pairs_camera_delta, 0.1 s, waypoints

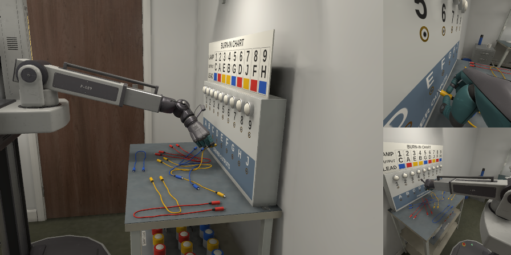R 95 88 1250, 54 79 31, 21 23 -95, 0, tips 18 39 104, 20 58 104, 7 33 70, -8 29 63, -17 31 55. Base. Camera 469, 2 -97 -23

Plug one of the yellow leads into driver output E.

position x=+4 y=+1 z=+2 rotation rx=-1.5 ry=-2.0 rz=+5.4 thumb thumb_x=+2 thumb_y=+10 thumb_z=-7 index index_x=+1 index_y=-7 index_z=-4 middle middle_x=+0 middle_y=+0 middle_z=+1 ring ring_x=-1 ring_y=+0 ring_z=+0 little little_x=+0 little_y=+0 little_z=+0 | base forward=+0 left=+0 turn_left=+0.0
